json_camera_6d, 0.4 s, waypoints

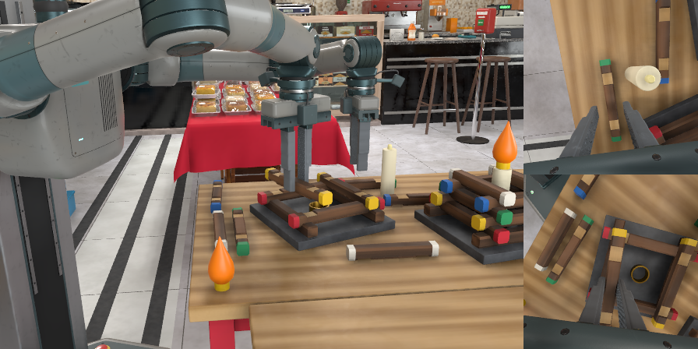R 67 16 992, 2 95 30, 85 -17 49, 21. L 233 -29 1227, 2 95 30, 11 29 -95, 46. Base. Camera 1213, -2 -95 -30
{"right": {"position": [0.067, 0.016, 0.992], "rotation": [-0.522, -0.245, 0.817, 0.853, -0.171, 0.493], "gripper": 0.021}, "left": {"position": [0.233, -0.029, 1.227], "rotation": [0.994, -0.056, 0.099, 0.111, 0.294, -0.949], "gripper": 0.046}, "base": [0.000, 0.000, 0.000]}

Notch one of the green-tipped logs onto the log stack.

{"right": {"position": [0.060, 0.025, 1.013], "rotation": [-0.430, -0.261, 0.864, 0.903, -0.143, 0.406], "gripper": 0.000}, "left": {"position": [0.233, -0.029, 1.226], "rotation": [0.994, -0.056, 0.099, 0.111, 0.294, -0.949], "gripper": 0.046}, "base": [0.000, 0.000, 0.000]}
